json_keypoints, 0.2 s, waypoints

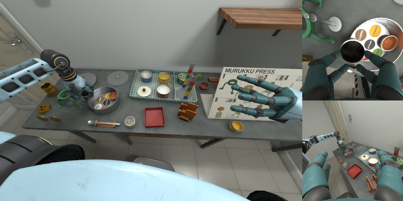R 360 -198 1148, 34 93 -15, 89 -37 -26, 112, tips 19 -66 131, 19 66 131, -19 66 131, -19 -66 131. L 388 448 923, -1 1 -100, 49 -87 -1, 50, tips 18 33 131, 19 -33 131, -19 -16 128, -19 16 128. Base. Head 12 55. Camera 122 15 1374, 56 12 -82, 20 -98 0
{"right": {"points": [318.5, -309.3, 1165.5, 301.1, -173.6, 1165.0, 418.5, -222.5, 1130.7], "thumb": [18.6, -65.8, 131.2], "index": [18.6, 65.7, 131.2], "middle": [-18.6, 65.7, 131.2], "ring": [-18.6, -65.7, 131.2]}, "left": {"points": [388.6, 447.6, 1042.5, 404.7, 418.2, 922.2, 370.6, 478.7, 922.9], "thumb": [18.5, 32.5, 131.2], "index": [18.6, -33.2, 131.2], "middle": [-18.6, -15.9, 128.2], "ring": [-18.6, 15.9, 128.2]}, "base": [0.0, 0.0, 0.000], "head": [0.206, 0.961]}

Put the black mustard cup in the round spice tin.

{"right": {"points": [318.7, -309.4, 1165.4, 301.2, -173.6, 1164.9, 418.6, -222.5, 1130.7]}, "left": {"points": [392.2, 441.2, 1042.8, 400.6, 415.2, 922.9, 384.3, 467.3, 922.8], "thumb": [18.5, 23.5, 129.2], "index": [18.6, -18.2, 128.2], "middle": [-18.6, -19.9, 129.2], "ring": [-18.6, 19.9, 129.2]}}
